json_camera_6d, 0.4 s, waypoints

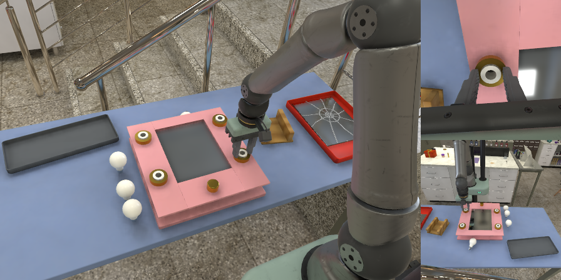R 93 32 932, -8 70 71, -92 22 -33, 34. Base. Camera 1626, 8 -70 -71
{"arm": {"position": [0.093, 0.032, 0.932], "rotation": [0.388, 0.681, -0.621, -0.918, 0.224, -0.328], "gripper": 0.034}, "base": [0.000, 0.000, 0.000]}

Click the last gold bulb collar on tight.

{"arm": {"position": [0.092, 0.040, 0.940], "rotation": [0.389, 0.678, -0.624, -0.918, 0.224, -0.328], "gripper": 0.034}, "base": [0.000, 0.000, 0.000]}
